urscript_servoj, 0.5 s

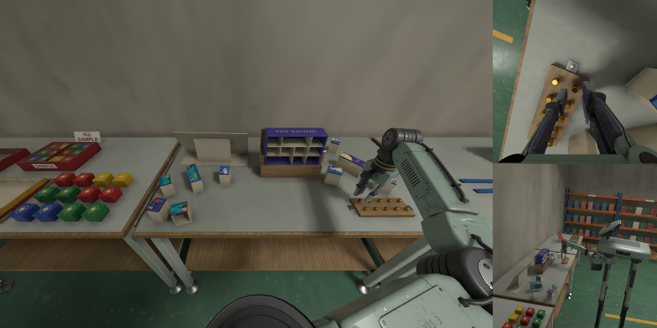R joints 68 90 -78 69 85 -101 57, 748 -352 61, 0 0 -100, 83 55 0, 26. Torso joints 617. Base. Head 11 39. Camera 240 17 558, 76 15 -63, 20 -98 0
servoj([1.1855, 1.5669, -1.3647, 1.2054, 1.4888, -1.7606, 0.9940])
rq_move(200)
set_torso([0.617])
set_base([0.000, 0.000, 0.0000])
set_head([0.1969, 0.6790])

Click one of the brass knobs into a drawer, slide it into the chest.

servoj([1.1940, 1.5302, -1.3776, 1.2210, 1.4623, -1.7363, 0.9975])
